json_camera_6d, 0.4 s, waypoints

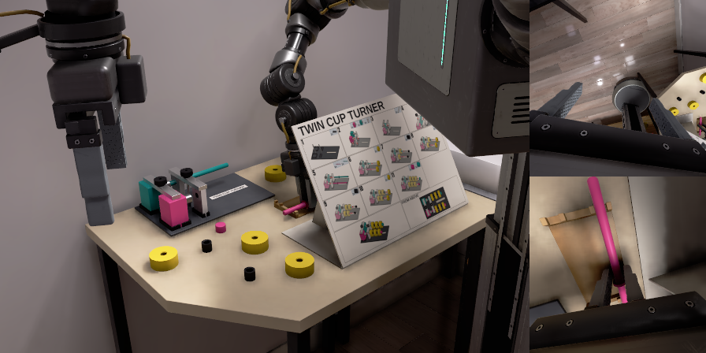R 104 59 1404, 16 95 28, 60 13 -79, 21. L -146 4 551, 4 91 42, -12 -41 90, 110. Camera 668, -4 -91 -42
{"right": {"position": [0.104, 0.059, 1.404], "rotation": [0.787, -0.288, 0.546, 0.597, 0.131, -0.791], "gripper": 0.021}, "left": {"position": [-0.146, 0.004, 0.551], "rotation": [-0.992, 0.086, -0.093, -0.120, -0.412, 0.903], "gripper": 0.110}}

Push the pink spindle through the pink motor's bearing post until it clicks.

{"right": {"position": [0.104, 0.059, 1.404], "rotation": [0.787, -0.288, 0.546, 0.597, 0.131, -0.791], "gripper": 0.000}, "left": {"position": [-0.146, 0.004, 0.551], "rotation": [-0.991, 0.089, -0.098, -0.126, -0.412, 0.903], "gripper": 0.110}}
